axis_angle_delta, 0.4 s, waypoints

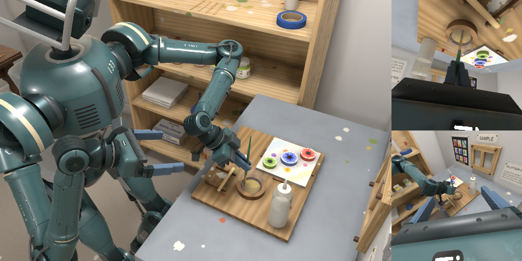R 397 -78 1170, 51 77 -38, 84 -54 3, 110. L 499 159 949, 64 27 -72, -39 92 1, 8. Base. Camera 753 -504 1726, -40 62 -67, 85 52 -3

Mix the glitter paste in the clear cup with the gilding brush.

left position: 1.6 1.8 5.6; rotation: -0.26 -0.88 0.39 0.1; gripper: 0.0
